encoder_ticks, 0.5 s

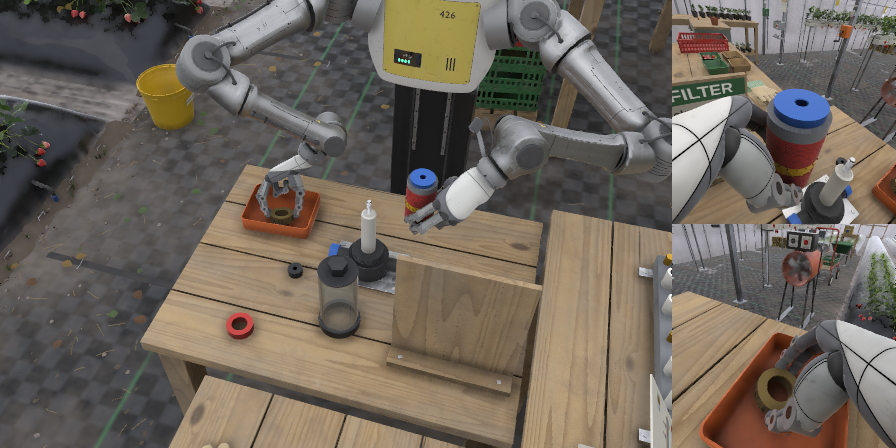R joints 79 50 -112 130 -141 101 19, 461 -272 31, 50 8 -86, 17 -99 0, 50, tips 13 16 134, 26 82 135, 7 82 135, -11 47 60. L joints 46 59 -40 129 64 -56 73, 580 88 250, -17 -62 -77, -97 25 1, 50, tips 13 -17 134, 26 -82 136, 7 -83 135, -11 -47 60. Torso joints 717. Base. Camera 1483 216 1186, -65 -22 -73, -30 95 -2
2947,2618,777,3532,440,3197,2261,50,13,16,134,26,82,135,7,82,135,-11,47,60,2570,2715,1593,3520,2779,1415,2882,50,13,-17,134,26,-82,136,7,-83,135,-11,-47,60,717,0,0,2048

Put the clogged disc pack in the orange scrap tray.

2937,2612,773,3523,430,3193,2263,35,13,39,130,24,71,133,7,74,133,-11,47,60,2570,2715,1593,3520,2780,1415,2882,35,18,-53,125,24,-64,132,6,-64,130,-11,-46,60,717,0,0,2048
